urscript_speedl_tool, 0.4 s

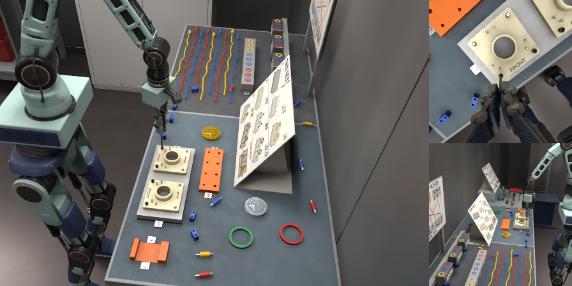R -136 862 943, -1 100 0, -49 0 -87, 4. Base. Camera 1001, 3 70 71, 100 -4 0

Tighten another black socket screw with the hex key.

speedl(in_tool([0.000, 0.000, 0.015, 0.00, 0.00, 0.00]), a=5)
rq_move(255)
set_base([0.000, 0.000, 0.000])
